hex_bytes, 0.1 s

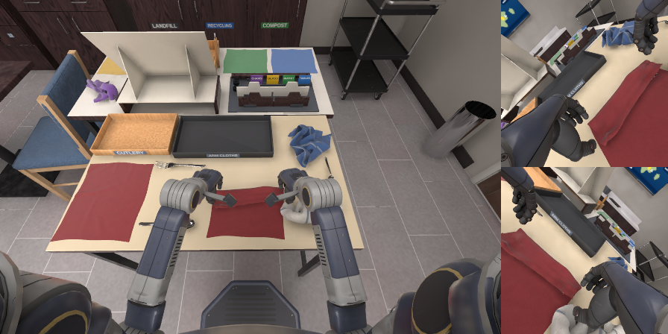R 113 630 321, 0 100 1, -22 -1 98, 39, tips 15 20 124, 21 73 125, 4 74 125, -12 74 122, -27 77 109. L -115 634 321, 0 100 1, -20 1 -98, 39, tips 15 -20 125, 21 -74 125, 4 -74 125, -13 -74 122, -27 -76 109. Base. Head 0 56. Camera 706, 0 83 56, 100 0 0

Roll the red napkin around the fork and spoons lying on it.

8007FA80480980F802983800800800800800800800800800800800800800800800800800800800800800977800800800800800800800800800800800800800800800800800800800800
